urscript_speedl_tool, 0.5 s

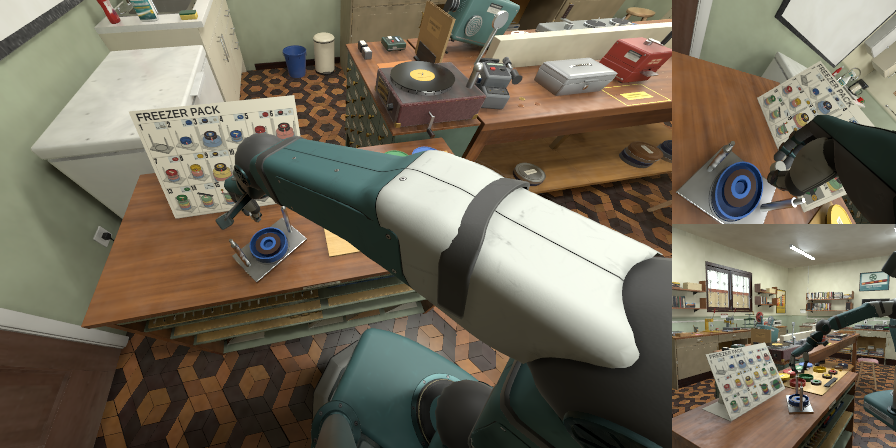R -188 426 318, 0 100 0, -71 0 70, 14, tips 15 32 124, 21 61 125, 3 61 126. Base. Head 30 56. Camera 1421, 0 83 56, 100 0 0

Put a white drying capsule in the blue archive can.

speedl(in_tool([0.003, -0.002, 0.184, 0.00, 0.00, 0.00]), a=5)
rq_move(254)
set_thumb([0.000, 0.000, 0.000])
set_index([0.000, 0.000, 0.000])
set_middle([0.000, 0.000, 0.000])
set_base([0.000, 0.000, 0.000])
set_head([0.00, 0.00])
